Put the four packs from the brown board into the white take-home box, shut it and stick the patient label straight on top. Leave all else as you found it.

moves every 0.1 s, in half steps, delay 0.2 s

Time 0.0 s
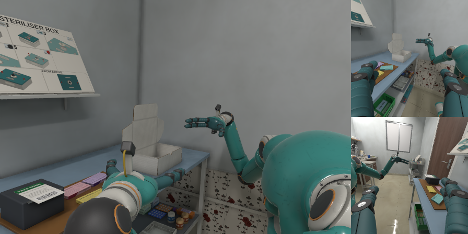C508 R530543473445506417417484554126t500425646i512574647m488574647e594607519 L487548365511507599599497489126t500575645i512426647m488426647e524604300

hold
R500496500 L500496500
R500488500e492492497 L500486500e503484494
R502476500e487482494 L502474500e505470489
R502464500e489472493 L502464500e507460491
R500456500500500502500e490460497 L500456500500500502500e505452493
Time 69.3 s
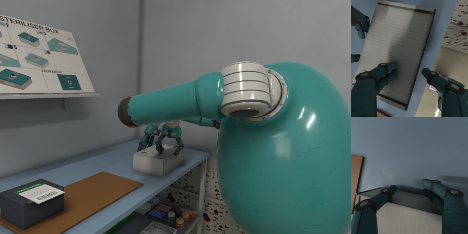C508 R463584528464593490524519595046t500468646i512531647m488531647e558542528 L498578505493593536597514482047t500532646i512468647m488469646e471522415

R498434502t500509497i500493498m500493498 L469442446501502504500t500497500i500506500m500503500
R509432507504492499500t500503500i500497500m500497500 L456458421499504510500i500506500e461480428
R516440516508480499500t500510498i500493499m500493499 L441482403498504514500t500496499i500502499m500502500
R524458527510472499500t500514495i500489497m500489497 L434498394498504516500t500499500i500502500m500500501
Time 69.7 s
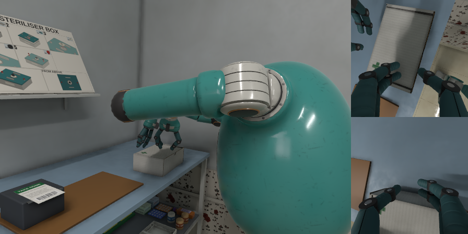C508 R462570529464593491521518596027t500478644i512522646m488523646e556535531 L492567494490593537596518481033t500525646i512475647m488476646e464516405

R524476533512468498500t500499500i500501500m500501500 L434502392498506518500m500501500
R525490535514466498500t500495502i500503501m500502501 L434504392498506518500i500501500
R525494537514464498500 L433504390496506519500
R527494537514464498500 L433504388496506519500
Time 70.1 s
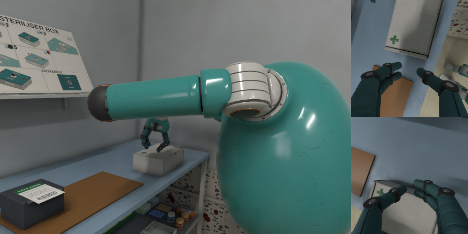C508 R467564536467594491499509600020t500482644i512519645m488519645e559530535 L477567470479591537592530477030t500524645i512477647m488477647e457514381

R527494535514466498500 L433502390498506518500
R525494535514466496500 L433502390498504518500
R525492535514466496500e511490511 L431502390498504518500
R525492535514466498500 L431504390498506518500
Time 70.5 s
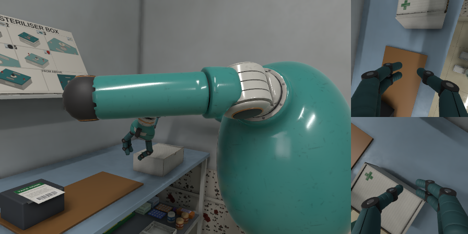C508 R472563543470595492476500597025t500478645i512521646m488521646e562527539 L464567450470588537587541473030t500524645i512477647m488477646e458508354

R524494533512468498500 L433504390498506518500
R517494524508476499500 L434502392498506518500
R507498511504488499500 L433502390498506518500
R502502504502496500500 L431504390498504518500
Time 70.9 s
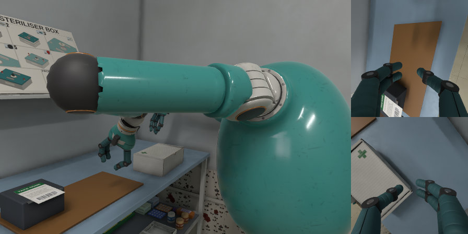C508 R477561550473596494453492588025t500478645i512521646m488521646e565525541 L449567426459583538579553469030t500524645i512477647m488477646e469499328

L431502390498504518500
L436502395498506516500
L444502406498506514500
L462502436499502510500
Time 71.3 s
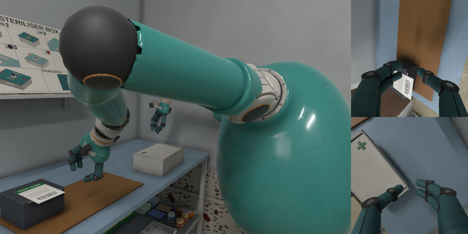C508 R478561551473596495450491586025t500478645i512521646m488521646e565525541 L433568402450577539570563466030t500524645i512477647m488477646e483488314

L482502468501500506500
L493502491
L498500498
hold
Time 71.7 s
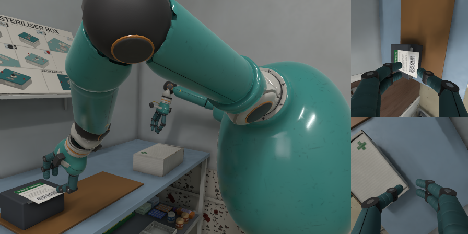C508 R478561551473596495450491586025t500478645i512521646m488521646e565525541 L426568391446574540565567464030t500524645i512477647m488477646e487484311

hold
L500518502
L499536504
L497544504
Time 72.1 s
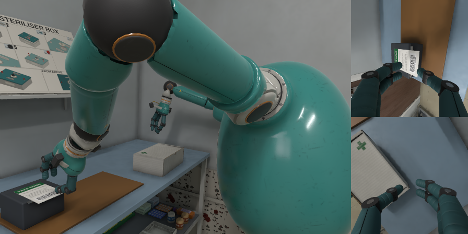C508 R478561551473596495450491586025t500478645i512521646m488521646e565524541 L426569391446574540565567465030t500524645i512477647m488477646e487485312

L495542507500498500500
L489530509
L483518510
L479510511
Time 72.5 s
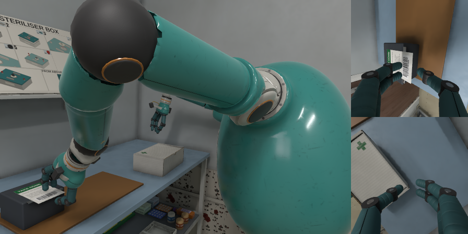C508 R478561551473596495450491586025t500478645i512521646m488521646e565525541 L424578393445574540565567465030t500524645i512477647m488477646e482491313

L481506510
L489502505
hold
hold
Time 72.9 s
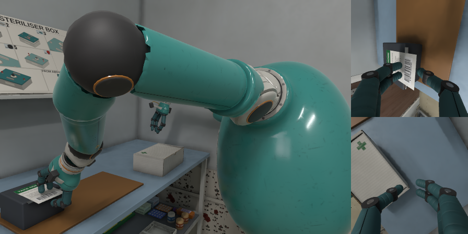C508 R478561551473596495450491586025t500478645i512521646m488521646e565525541 L421579394445574539566567465030t500524645i512477647m488477646e480494315

Lt500496500i500504500m500504500
Lt500495500i500505500
Lt500495500m500504500
Lt500495500i500505500m500504500
Lt500495500i500505500m500504500
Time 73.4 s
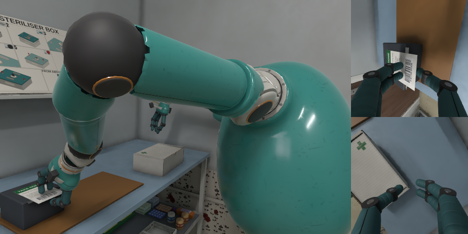C508 R478561551473596495450491586025t500478645i512521646m488521646e565525541 L421579394445574540565567465021t500519645i512481647m488481646e480494315

Lt500495500i500505500m500504500
Lt500495500i500505500m500504500
Lt500495500i500505500m500504500
Lt500495500i500505500m500504500
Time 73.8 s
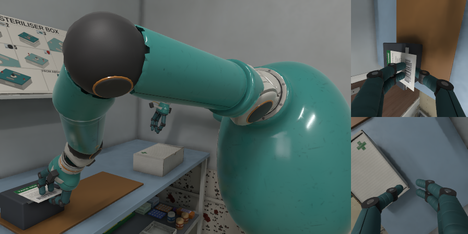C508 R478561551473596495450491586025t500478645i512521646m488521646e565525541 L421579394445574540565567465011t500514645i512487647m488485646e480494315

Lt500495500i500505500m500505500
Lt500495500i500501500m500502500
Lt500494500m500499500
Lt500496498i500505498m500504498
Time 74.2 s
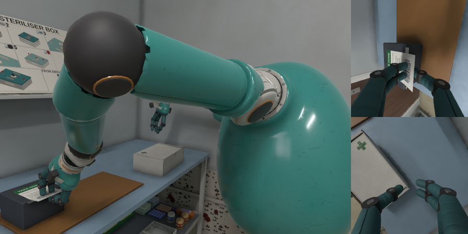C508 R478561551473596495450491586025t500478645i512521646m488521646e565525541 L421579394445574540565567465005t500510646i512488648m488487647e480494315

Lt500496497i500508497m500507497
Lt500496498i500510497m500509498
L496492502t500496498m500508498
L494482503t500495498i500509497
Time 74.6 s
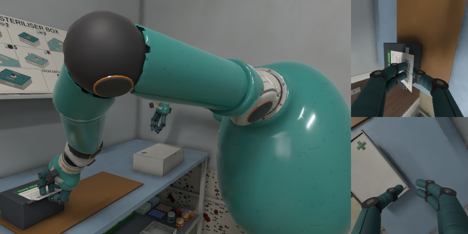C508 R478561551473596495450491586025t500478645i512521646m488521646e565525541 L421579394445574540565567465002t500508645i512489647m488488647e480494315

L493474505t500493497
L493468505t500493497i500507497m500505498
R500498500 L491450505t500492497i500507497m500505498
L489434505i500508497
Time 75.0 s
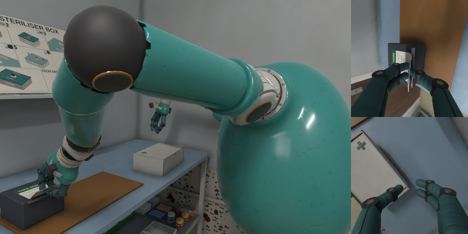C508 R478561551473596495450491586025t500478645i512521646m488521646e565525541 L420574395445574539565567465000t500506644i512492646m488492646e481491315

L489424505t500492496m500506497
L491422511t500491496i500509496m500508497
L504428532t500490495i500510496
L522438558500498500500t500489495m500509497
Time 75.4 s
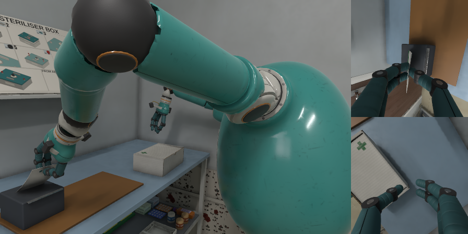C508 R478561551473596495450491586025t500478645i512521646m488521646e565524541 L417558397445574539565567465000t500506644i512493646m488492646e484485314

L541464583t500488494i500511495m500509496e462510533
L555488602500498500500i500511495m500510496
L560498609t500487493i500512494m500510495
L562496607500498500500
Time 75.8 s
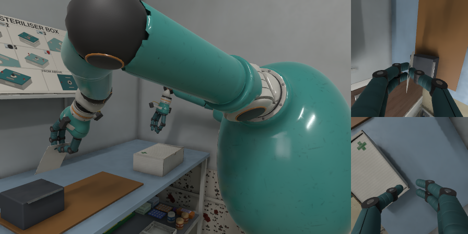C508 R478562551473596494450491586025t500478645i512521646m488521646e565525542 L427550416445574539566567465000t500505644i512493646m488492646e476488321

L564498609500498500500
L562500607500498500500
L562500609500498500500e449534619
L562500609e460528628
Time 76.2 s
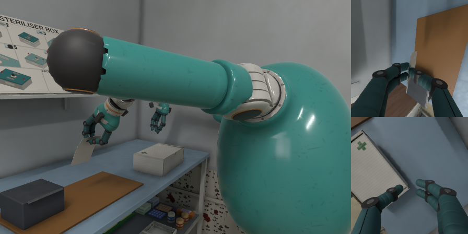C508 R478561551473596495450491586025t500478645i512521646m488521646e565525542 L439549436445574538566567466000t500505644i512493646m488493646e462497340

L564498609500498500500e471524635
L564506607e479526638
L562498607502498500500
L564498607
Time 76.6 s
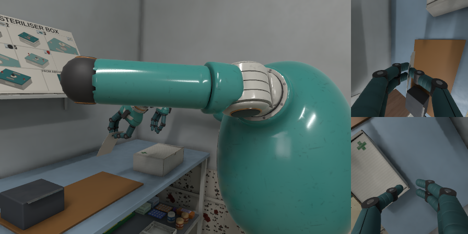C508 R478562551473596494450491586025t500478645i512521646m488521646e565524541 L455549462444574537567567467000t500505644i512493646m488493646e456503369

L564498607500498502500
L564500607
L564498607500498500500
L562498607
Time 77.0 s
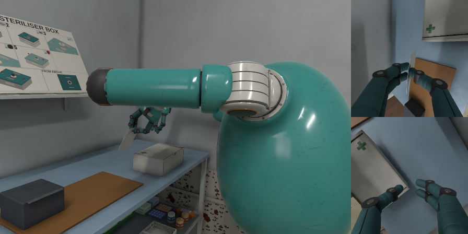C508 R478561551473596495450491586025t500478645i512521646m488521646e565524541 L469549485443574536567567468000t500505644i512493646m488493646e460505398

L562498605
L559498599502500500500
L547498585e558504577
L535500570
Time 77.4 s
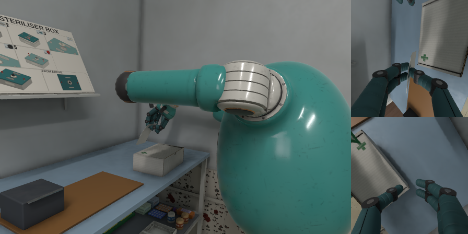C508 R478561551473596495450491586025t500478645i512521646m488521646e565524541 L481549505443574535568567469000t500505644i512493646m488493646e472504422

L525500555
L520500544
L511500527
L505500511
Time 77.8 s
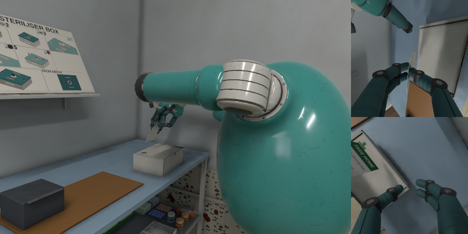C508 R478561551473596495450491586025t500478645i512521646m488521646e565524541 L487549518443574535568567469000t500505644i512493646m488493646e482504433

hold
hold
hold
L494514503500498500500
L491530505
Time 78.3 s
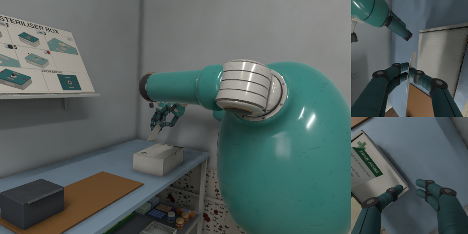C508 R478561551473596495450491586025t500478645i512521646m488521646e565524541 L488549519443574536568567469000t500505644i512493646m488493646e483504434

L491536507500498500500
L493532505500498500500
L496526502
L502524500
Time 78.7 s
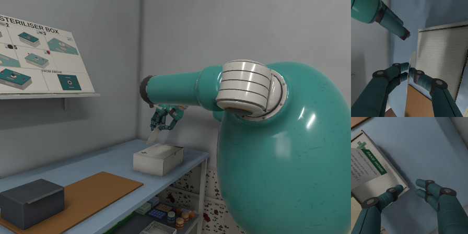C508 R478561551473596495450491586025t500478645i512521646m488521646e565524541 L486555520442574535568567470000t500505644i512493646m488493646e484508434

L511524495
L519524492
L525524489
R499502496500502500500 L525524489
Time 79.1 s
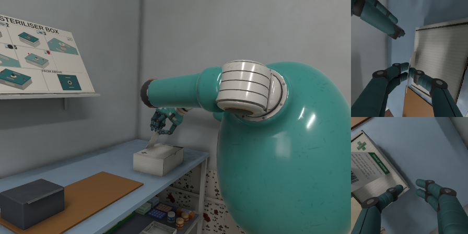C508 R478561551473596495450491586025t500478645i512521646m488521646e565524541 L488560520442574535568567470000t500505644i512493646m488492646e484510434

R497506476500514500500 L523526489e506522503
R492510455500526500500 L521528491
R489512443500534500500 L519530492
R488512439500536500500 L517530492
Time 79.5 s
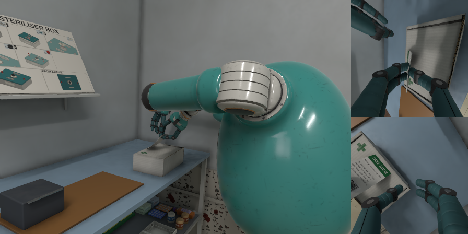C508 R478562547473596496457491590025t500478645i512521646m488521646e565526541 L493565517442574535568567470000t500505644i512493646m488492646e485515435

R490518439500538498500 L515532494
R490520441500536498500e479526476 L513528494
R493522448499534496500 L506518497
R496526456497530494500
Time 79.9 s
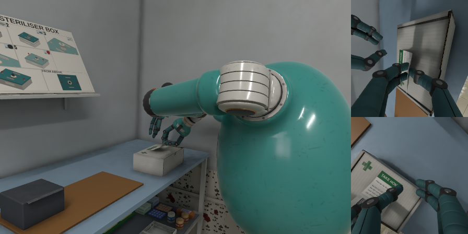C508 R475566533474596505485491598025t500478645i512521646m488521646e562531537 L496572516442574535568567470000t500505644i512493646m488492646e487518435

R499528464497526492500 L500500500
R502530469497522490500
R502528482499514494500
R501524492 Lt500488494m500511495
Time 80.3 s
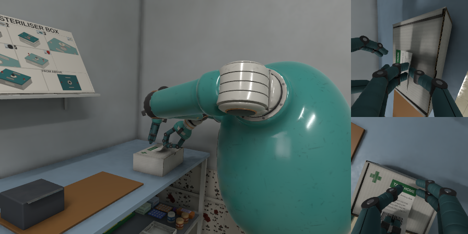C508 R474571526479597508503493600025t500478645i512521646m488521646e558535532 L497573516442574535568567470000t500505644i512493646m488492646e487518435

R502514498
hold
hold
Lt500491496i500509496m500508497
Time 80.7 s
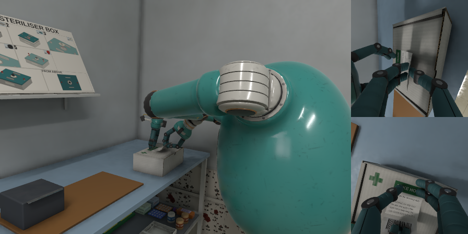C508 R475575524481598509507493599025t500478645i512521646m488521646e558536532 L497573516442574535568567470000t500505644i512493646m488493646e487518435

Lt500497499i500503499m500503499
Lt500501500i500499500m500499500
Lt500502500i500498500m500498500
Lt500503500i500497500m500496500
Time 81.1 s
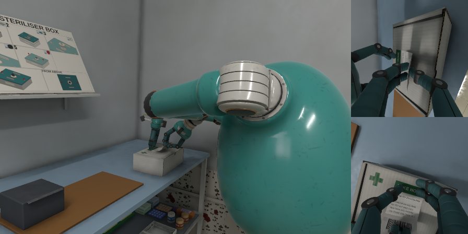C508 R475575524481598508507493599025t500478645i512521646m488521646e558536532 L497573516442574535568567470000t500506645i512493646m488492646e487518435

Lt500505500i500496500m500495500
Lt500513500i500490500m500491500
Lt500515500
Lt500514500i500493500
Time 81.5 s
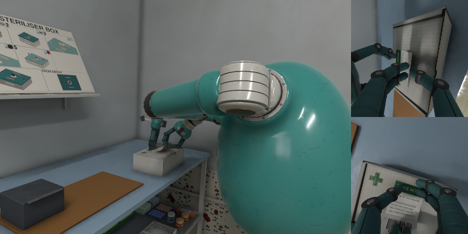C508 R475575524481598508507493599025t500478645i512521646m488521646e558536532 L497573516442574535568567470004t500510645i512490646m488488646e487518435

Lt500510500
L502500500t500506501m500499501
L513500494t500503501i500499500
L525500489t500500501
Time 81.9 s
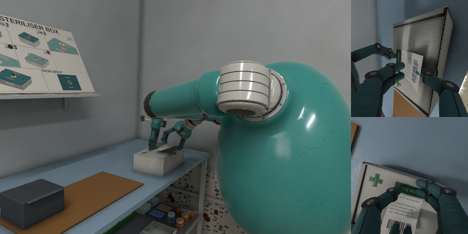C508 R475575524481598509507493599025t500478645i512521646m488521646e558536532 L497573516442574535568567470027t500526645i512482646m488482646e487518435

L530500486t500498501e507494507
L528498482t500496500e503482508
L519490461t500496500e485472496
R502500500 L504484435t500496500e465460480
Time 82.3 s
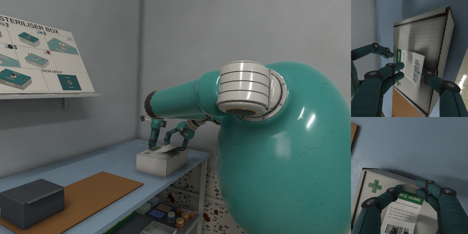C508 R475575524481598509507493599025t500478645i512521646m488521646e558536532 L502573513442574535568567470026t500525646i512481646m488481647e488517436

R509502495500504502500 L487478417t500497500e451462462
R521504489502508504500 L476474408499498496500t500497500
R531504488502510504500 L464474406500496488500
R534504486501512504500 L450474408502494482500
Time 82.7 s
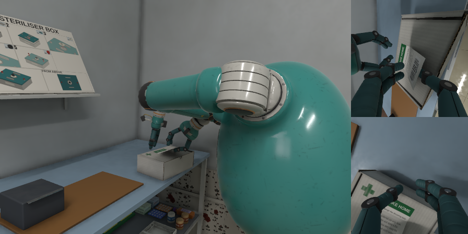C508 R476575523480598509509493599025t500478645i512521646m488521646e560538532 L501569499443574535568567470023t500521646i512481646m488481647e478510428

R534504486501512504500 L436472411503492473500
R534504486502512504500 L429472414504490465500
R534504484502512504500t500499500e524502515 L427474417503490463500e443498352
R534504484502510502500e524498515 L429474420503490463500e461506350
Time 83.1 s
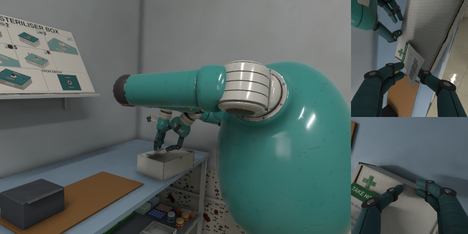C508 R483575521477597513518492598025t500479645i512521646m488521646e566541534 L490564479454582534579556475021t500520646i512481646m488481647e462506403

R534504486502510502500e522494515 L434476428504492467500
R536504485500512502500t500498501e524490517 L444478441505492473500
R536504485500512502500t500498501e522494515 L469488466502496486500
R532504486502510502500e520494512 Lt500500499
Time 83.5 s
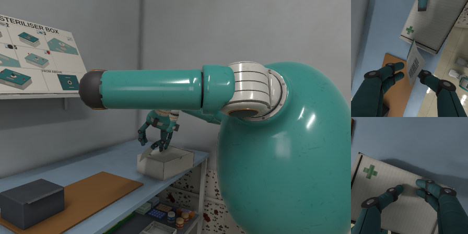C508 R491576517476596517528491596025t500479645i512521646m488521646e571540538 L475558461475591535593532483021t500519646i512481646m488481647e456505374

R521504491502506502500t500498501e511496507
R508504499500502500500e504498503 L498500502t500501499
Lt500501500
R500504500
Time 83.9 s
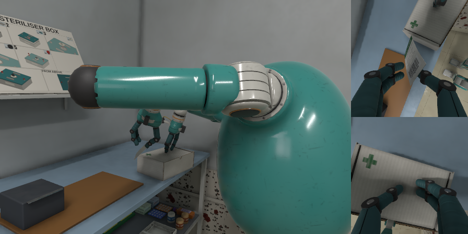C508 R496576515474595519533490594025t500478645i512521646m488521646e574539540 L474557460477591535594530483021t500519645i512481646m488481647e456505372

hold
hold
R496482502t500493500i500504500m500505500 Lt500505501i500495500m500495500
R491460505t500482500i500513500m500513500e485464510 Lt500515500i500487500m500486499
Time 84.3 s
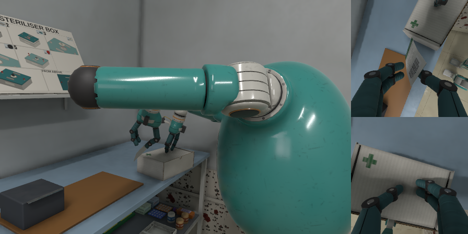C508 R496576515475595518533491594025t500478645i512521646m488521646e574539540 L473558460477591535594530483022t500520645i512481646m488481647e456505372

R478440517500498502500t500477499i500521500m500521500e484444518 Lt500526499i500480500m500479499
R466438531499498506500i500519500m500519500e486448514 Lt500526498i500483500m500483500
R455442542495496509500t500491500i500513500 Lt500520498m500489500
R448446549495496511500 Lt500512499
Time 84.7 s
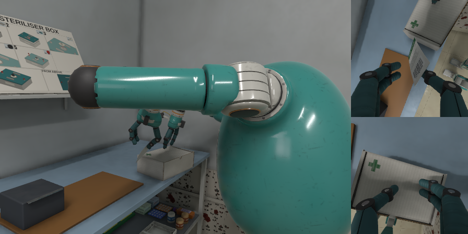C508 R493567517474595518532491594057t500460645i512535647m488535647e571530542 L473557460477591535594530483053t500538645i512468647m488467646e456505372

R444448550495496511500 Lt500505500
R446450549495496511500 Lt500500501
R451454545497496510500 Lt500496501
R460462537497496510500 Lt500494501
